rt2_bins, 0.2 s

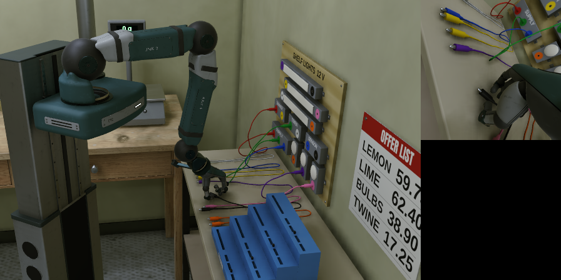R 325 313 -1, 18 -9 -98, 43 90 0, 12, tips 17 28 107, 17 66 108, 6 43 73. Base. Camera 879 -1002 854, -37 83 -41, 91 41 2

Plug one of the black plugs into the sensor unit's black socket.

0 127 128 128 128 128 129 226 128 128 128 128 128 128 128 128 128 128 128 128
